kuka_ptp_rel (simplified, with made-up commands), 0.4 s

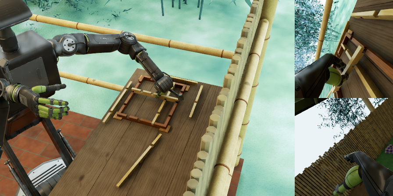R joints 61 20 -30 138 20 -89 117, 449 -25 1297, 49 86 -11, 87 -47 15, 96, tips 15 -12 123, 21 106 124, 4 106 125, -13 107 122, -28 104 102. L joints 27 72 -44 84 52 -113 107, 271 570 821, -45 -17 -87, 36 -93 0, 6, tips 16 -37 124, 23 -59 125, 6 -58 125, -9 -40 60, -18 -35 60. Torso joints 428. Base. Camera 1230 -379 1998, -55 50 -66, 69 72 -3

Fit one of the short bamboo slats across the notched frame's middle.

L: PTP_REL {A1 0.01, A2 -0.43, A3 -0.27, A4 -0.35, A5 -0.50, A6 0.40, A7 -0.37}
L: GRIP(0.0)
